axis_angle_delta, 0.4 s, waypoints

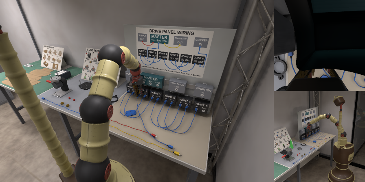R 665 337 84, 19 5 -98, 25 -97 0, 24. Base. Camera -60 -323 736, 62 58 -54, 67 -74 -3

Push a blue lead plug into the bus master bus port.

position: -1.5 -0.8 1.4; rotation: -0.28 -0.55 -0.78 0.3
base: 0.0 0.0 0.0
